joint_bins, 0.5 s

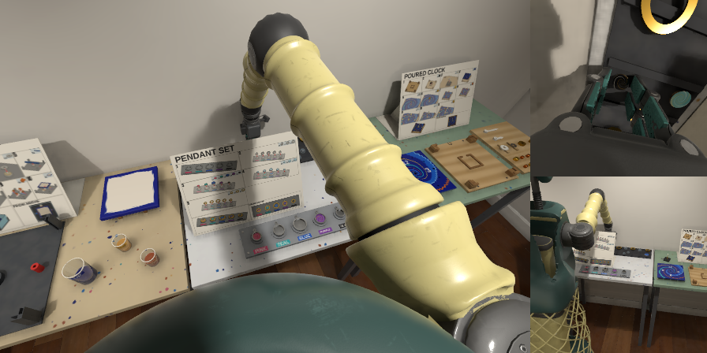R joints 103 -5 -5 64 8 -39 87, 921 -196 848, 1 -1 -100, -100 -1 -1, 35. Torso joints 795. Base. Head -16 51. Camera 124 -22 1637, 60 -17 -78, -28 -96 0

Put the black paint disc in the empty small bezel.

127 128 128 127 128 128 128 42 128 128 128 128 128 128
